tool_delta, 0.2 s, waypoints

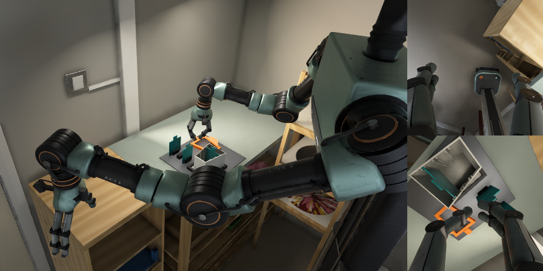R 40 763 1095, -8 100 -3, -98 -9 -19, 9, tips 0 -13 145, 12 12 147, -12 12 147. L -260 643 500, 0 100 0, 20 0 98, 126, tips 0 75 145, 12 -74 147, -12 -74 147. Base. Camera 904, 5 57 82, 100 -9 0

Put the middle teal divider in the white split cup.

R479530502501496536501t500500500i500499500m500499500 L500500500500500500500 B500500500
